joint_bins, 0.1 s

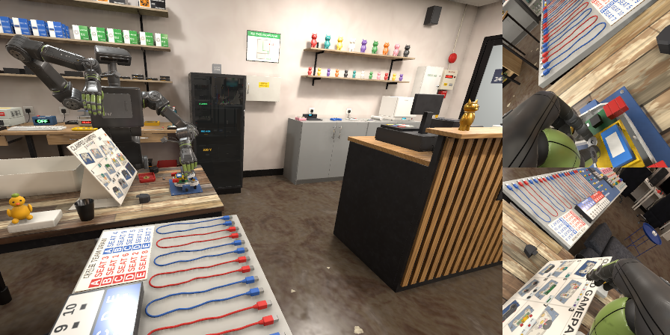R joints 142 24 -114 116 95 -69 87, 424 -43 1107, 0 0 -100, 100 0 0, 96, tips 15 -12 123, 21 106 124, 4 106 125, -13 107 122, -28 104 102. L joints 39 38 -31 83 37 -68 19, 596 310 805, -1 1 -100, -100 2 1, 0, tips 17 -37 124, 16 -60 125, 7 -44 68, -10 -41 60, -21 -40 55. Torso joints 380. Base. Camera 1747 137 1244, -86 40 -32, 41 91 4

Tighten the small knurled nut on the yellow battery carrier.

128 128 128 128 128 128 128 255 128 128 128 128 128 128 128 128 128 128 128 128 128 128 128 130 129 127 122 142 132 107 0 128 131 129 127 125 129 128 128 128 128 128 128 128 128 127 128 128 128 128
